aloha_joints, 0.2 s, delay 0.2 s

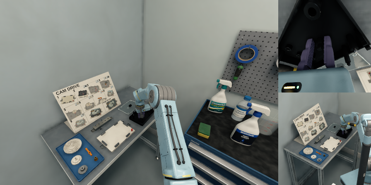R joints 19 57 16 72 -33 62 -15, 687 -118 18, 0 0 -100, 3 100 0, 22. Torso joints 523. Base. Camera 23 152 682, 79 -31 -53, -37 -93 0
[0.328, 0.995, 0.272, 1.255, -0.576, 1.083, -0.267, 0.31, 0.523, 0.000, 0.000, 0.000]

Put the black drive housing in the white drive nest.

[0.328, 0.995, 0.272, 1.255, -0.576, 1.083, -0.267, 0.00, 0.523, 0.000, 0.000, 0.000]
